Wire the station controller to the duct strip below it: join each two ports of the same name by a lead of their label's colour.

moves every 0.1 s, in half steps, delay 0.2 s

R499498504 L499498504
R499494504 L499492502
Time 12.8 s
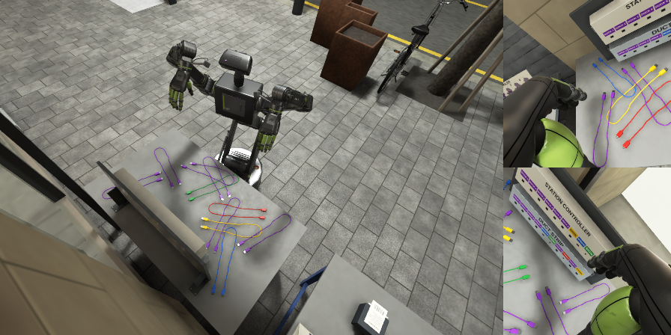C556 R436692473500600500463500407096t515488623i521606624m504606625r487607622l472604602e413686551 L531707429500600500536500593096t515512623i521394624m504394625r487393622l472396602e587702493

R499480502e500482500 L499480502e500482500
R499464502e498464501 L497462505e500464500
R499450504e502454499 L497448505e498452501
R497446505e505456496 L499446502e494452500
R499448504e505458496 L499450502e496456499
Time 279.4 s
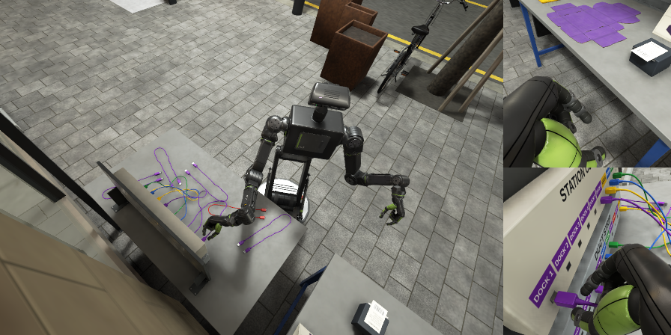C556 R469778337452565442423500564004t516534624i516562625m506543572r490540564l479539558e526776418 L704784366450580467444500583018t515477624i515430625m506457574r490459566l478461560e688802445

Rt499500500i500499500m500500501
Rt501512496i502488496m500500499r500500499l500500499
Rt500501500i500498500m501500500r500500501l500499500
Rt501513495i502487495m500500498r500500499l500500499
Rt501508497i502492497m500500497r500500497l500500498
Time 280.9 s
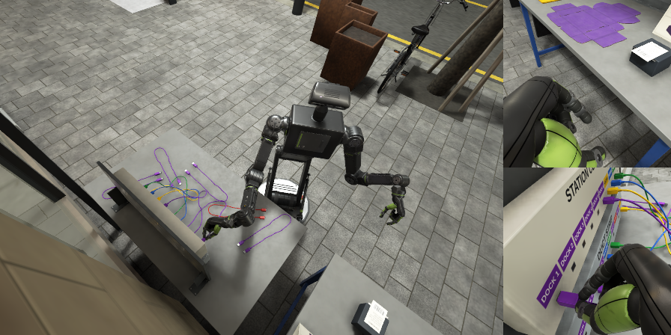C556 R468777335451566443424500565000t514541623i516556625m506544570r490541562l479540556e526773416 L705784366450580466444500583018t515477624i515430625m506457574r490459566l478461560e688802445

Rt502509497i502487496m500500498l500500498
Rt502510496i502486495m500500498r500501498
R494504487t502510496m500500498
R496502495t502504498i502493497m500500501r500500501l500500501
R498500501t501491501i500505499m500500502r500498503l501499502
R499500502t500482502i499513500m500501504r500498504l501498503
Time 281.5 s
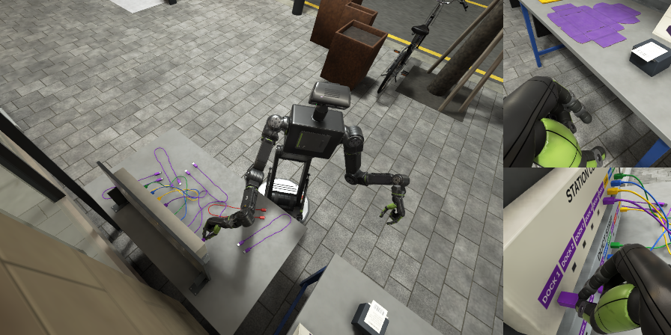C556 R469777335451566443424500565000t515542623i516556625m506544567r490542560l479540554e526773416 L704783366450580466444500583018t515477624i515430625m506457574r490459566l478461560e688802445

R501496504t499481502i498515501m500501504r500498503l501499503
R510482522i498516501m500500502r500500502l500500502
R520470542500498500500t500495500i499507500m500500502r500500502
R520472557502486499500i500501500l500500501
R516482560503472497500i500498500m500500501r500501501l500500501e476548554
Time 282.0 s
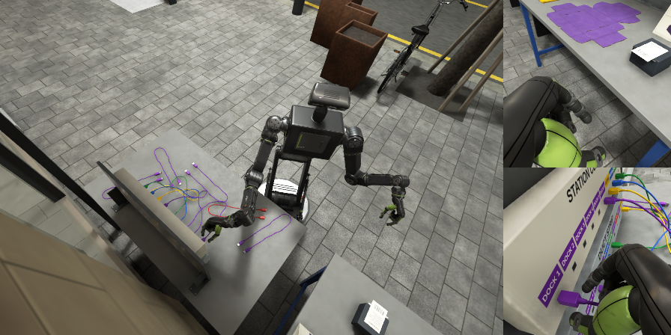C556 R470775337452566442423500564020t515523624i515571625m506545572r490540564l479539558e526777419 L704784365450580467444500583018t515477624i515430625m506457574r490459566l478461560e688802445

R512490559503464497500m500499501
R510494558506462498500t500501500
R508498558506462498500i500499500m500499501
R507500556506462498500
R505502557506462498500
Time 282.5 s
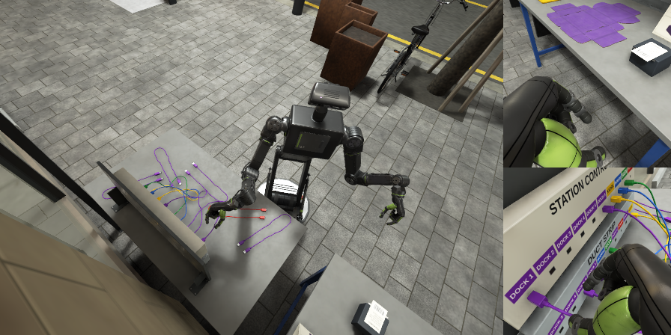C556 R475772352470569434408500540019t515523624i515571625m506544574r490540566l479539559e520789435 L704784366450580467444500583018t515477624i515430625m506457574r490459566l478461560e688802445

R505504557506462498500
R505506557504464499500e470518571
R503508557504464499500
R501510558506462500500
R502510553506462500500
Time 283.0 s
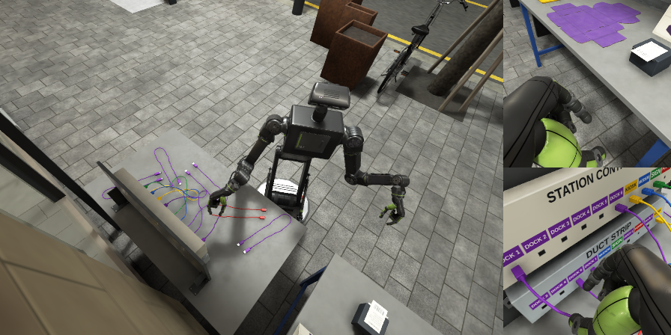C556 R478774367495572431400500507018t515524624i515570625m506543574r490540566l479539559e512795454 L704784366450580467444500583018t515477624i515430625m506457574r490459566l478461560e688802445

R504510553506462500500
R504512553506462500500
R503514555504462501500
R502514553504462501500
R502514551505464503500
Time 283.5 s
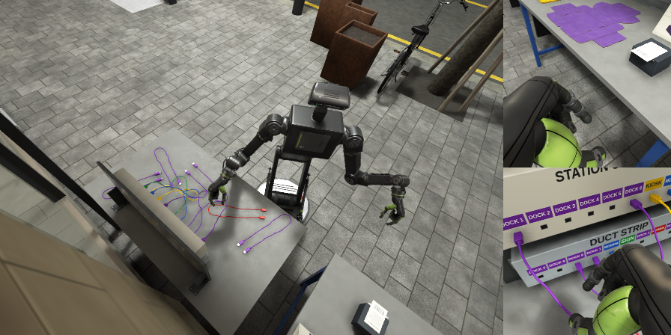C556 R479778381518576438404500471018t515524624i515570625m506543574r490540566l479539559e508797472 L704784366450580466444500583018t515477624i515430625m506457574r490459566l478461560e688802445

R502516551505464503500
R502516551505464503500
R503516547505468503500
R502510531502480501500
hold
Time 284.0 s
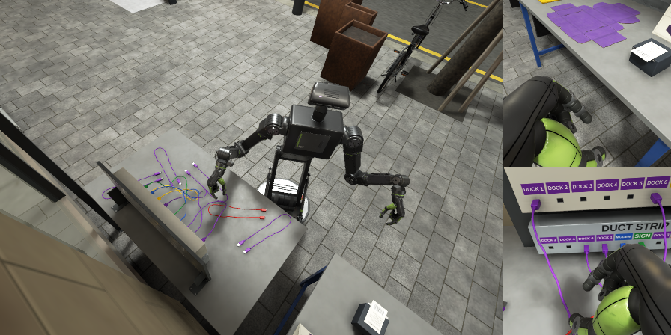C556 R480782395535579451419500441018t515524624i515570625m506543574r490540566l479539559e506795487 L704783366450580466444500583018t515477624i515430625m506457574r490459566l478461560e688802445

hold
hold
hold
hold
R502498499
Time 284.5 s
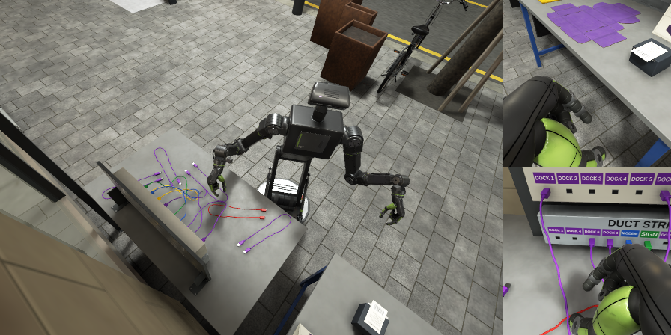C556 R481783398538580453423500437018t515524624i515570625m506543574r490540566l479539559e506795489 L704783366450580466444500583018t515477624i515430625m506457574r490459566l478461560e688802445

hold
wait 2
B500498498
B500493492
R498498501 B500486483
B500478474
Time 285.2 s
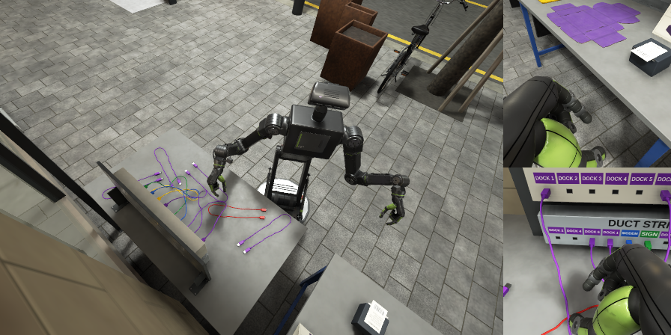C556 R480783398538580453422500437018t515524624i515570625m506543574r490540566l479539559e505795489 L703784365450580467445500583018t515477624i515430625m506457574r490459566l478461560e687802445

B499471465
B499465457
B498459450
B498452443
B497447437
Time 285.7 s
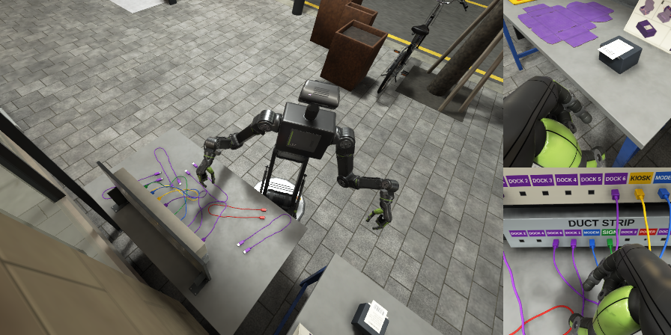C556 R460783414533580450416500445018t515524624i515570625m506543574r490540566l479539559e495795501 L679784358447580472453500589018t515477624i515430625m506457574r490459566l478461560e672802439

B497444431
B496441427
B496437423
B495435421
B495434420
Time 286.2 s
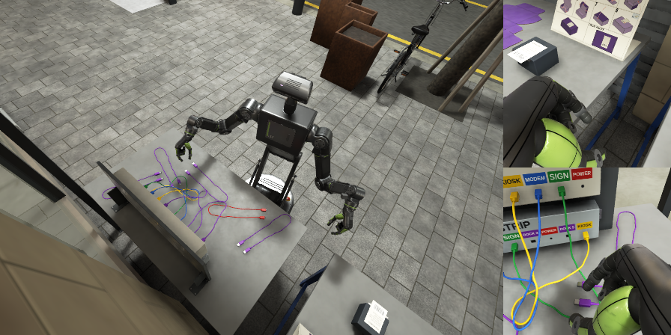C556 R417783464518580443405500470018t515524624i515570625m506543574r490540566l479539559e472795543 L613784352441580487479500598018t515477624i515430625m506457574r490459566l478461560e623802432

B495434420
B496435421
B496436421
B496438424
B496442429
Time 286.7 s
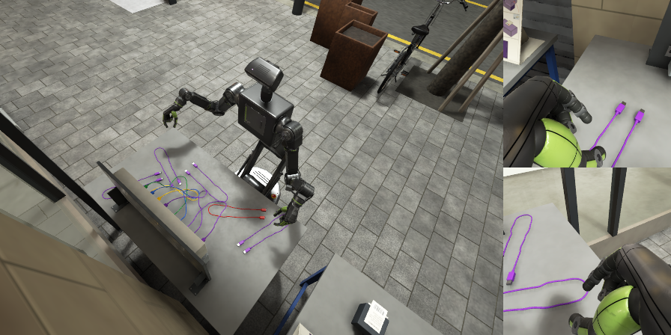C556 R387783531500580440400500499018t515524624i515570625m506543574r490540566l479539559e463795590 L541783366440580505508500600018t515477624i515430625m506457574r490459566l478461560e574802439

B496446434
B497449438
B498455445
B499461453
B499468461
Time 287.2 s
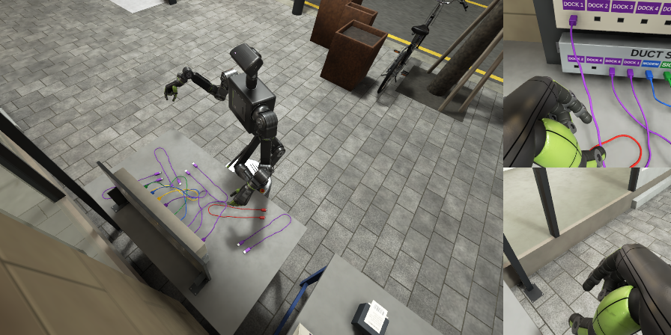C556 R378783592485580442403500524018t515524624i515570625m506543574r490540566l479539559e466795629 L486783394443580520533500594018t515477624i515430625m506457574r490459566l478461560e538802456

B499474468
B499481477
B500488486
hold
hold
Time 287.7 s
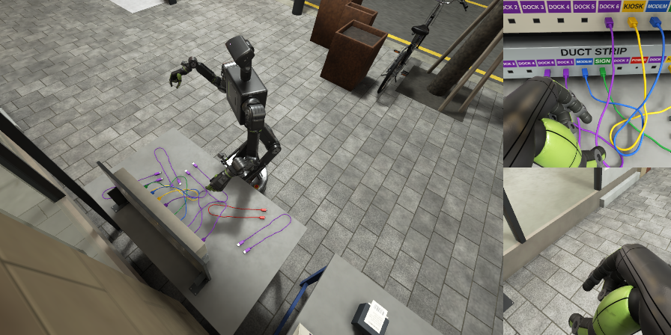C556 R379783622478580444407500536018t515524624i515570625m506543574r490540566l479539559e471795646 L462783413446580527544500590018t515477624i515430625m506457574r490459566l478461560e523802466

hold
hold
hold
L501490504
L502460508e510486470
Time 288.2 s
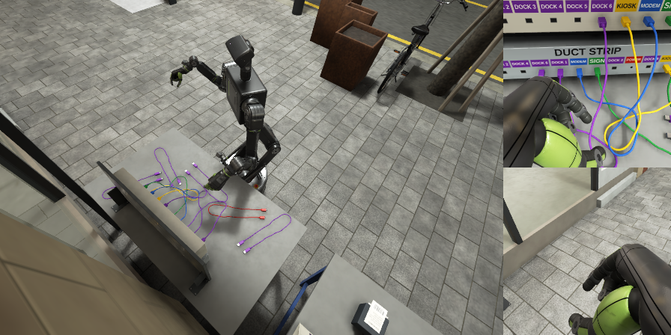C556 R379783623478580444407500536018t515524624i515570625m506543574r490540566l479539559e471795645 L462784412446580527545500589018t515477624i515430625m506457574r490459566l478461560e523802466

L505426509e535466439
L501402518e549444416
L491396529500500500500e549430408
L475404546e542420412
L459422561e536414420
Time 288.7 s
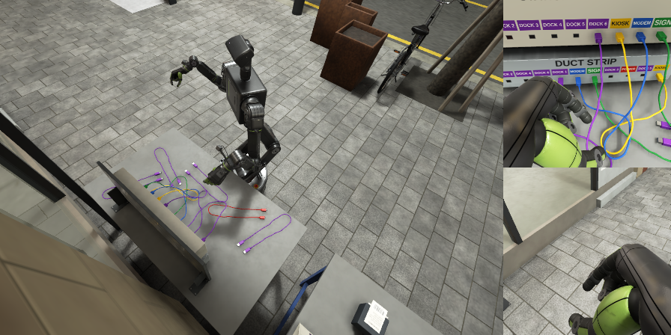C556 R379783623478580444407500536018t515524624i515570625m506543574r490540566l479539559e471795646 L461768416446580527545500589018t515477624i515430625m506457574r490459566l478461560e531791449

L443458574501504502500e520432443
L434500576501508502500e495468472
L433538572501512502500
L438562563501512502500
L446582554501512502500
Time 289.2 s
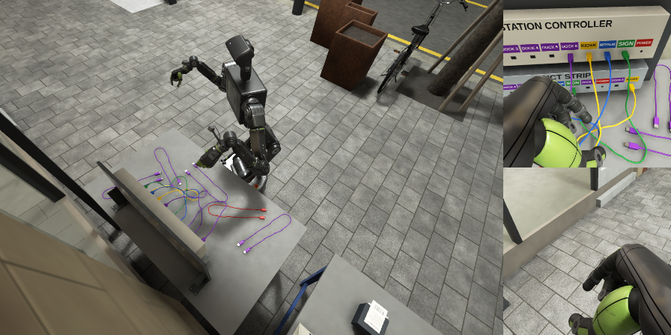C556 R379783623478580444407500536018t515524624i515570625m506543574r490540566l479539559e471795646 L448757434448580529548500588018t515477624i515430625m506457574r490459566l478461560e534778437

L454590546500512500500
L461596538500510500500
L465602532500510500500
L472606526501512502500
L477606521501512502500
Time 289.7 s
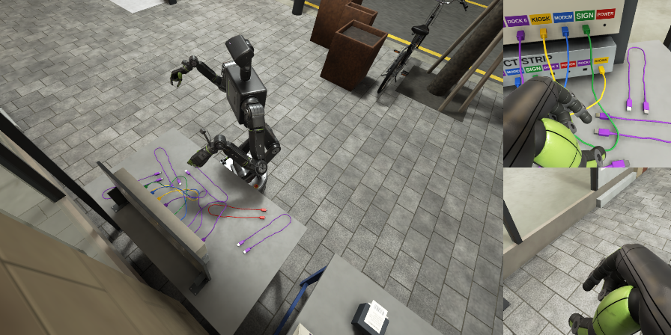C556 R379783623478580444407500536018t515524624i515570625m506543574r490540566l479539559e471795646 L436778446451580534557500582018t515477624i515430625m506457574r490459566l478461560e534788445

L482608517500510500500
L485602514500510500500
L491588511
L493566506498504501500
L499538502
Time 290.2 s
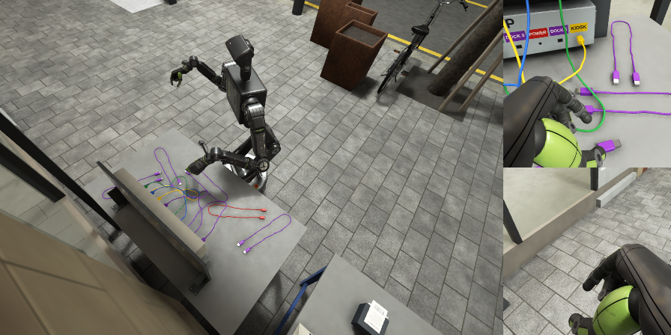C556 R379783623478580444407500536018t515524624i515570625m506543574r490540566l479539559e471795646 L429809452455580540566499575018t515477624i515430625m506457574r490459566l478461560e540797459

L501512502
hold
hold
hold
hold
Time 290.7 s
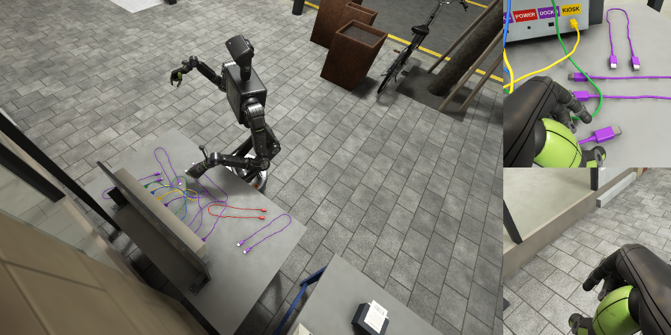C556 R379783623478580444407500536018t515524624i515570625m506543574r490540566l479539559e471795646 L429816453455580540567500575018t515477624i515430625m506457574r490459566l478461560e541797461

L486506502500498500500t500495499i500505499
L472518504t502479494i503521494m500500498r500500498l501499498
L478532504502498499500t500492499i500507499m499500500r500501500l501500500
L492540500t502478492i503521492m500500498r500500498l500500498
L502536499500498500500t499501501i499499501m500500501r500500501l500500501
L502522499t499510503i498490503
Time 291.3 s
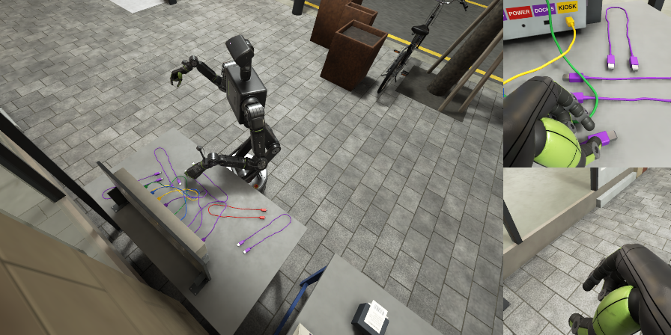C556 R379783623478580444407500536018t515524624i515570625m506543574r490540566l479539559e471795646 L424821454455580540566500575000t516464622i517442623m506457573r490460565l479461559e537800463

Lt497517505
L502516501t496518505i498485504
Lt498509502i497484504
Lt499500500i497482504
Li496480505
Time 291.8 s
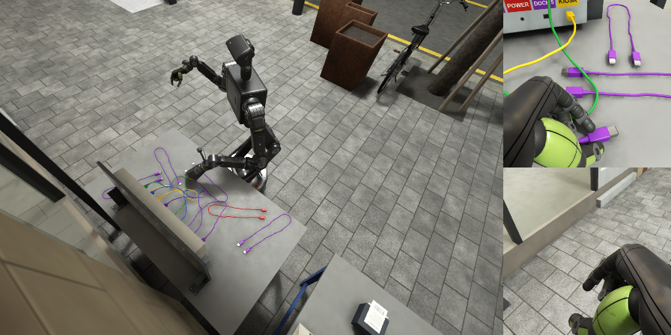C556 R380783623478580444407500536018t515524624i515570625m506543574r490540566l479539559e471795646 L424823454453579539565501576007t515473624i517445622m506457574r490460566l479461560e537800464

L500514500t500497499i497487502
Li499499501
Li500501500
Li500503499
Li500504499
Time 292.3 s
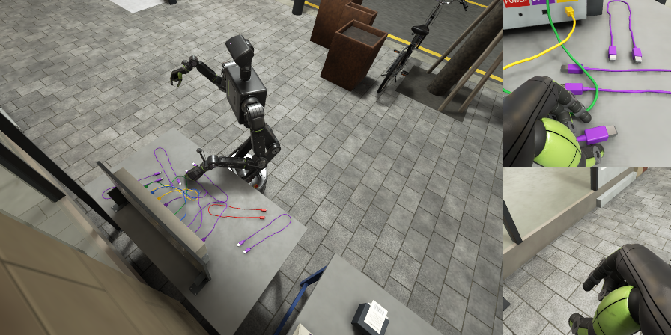C556 R379783623478580444407500536018t515524624i515570625m506543574r490540566l479539559e471795646 L424824454454580539565500576015t515473624i514428627m506457574r490460566l479461560e537800465

Li500505499
Li500505499
hold
L504500499500504500500t500499500i500504499
L508500498500508500500t501494499i501508498m500500499r500500499l500500499
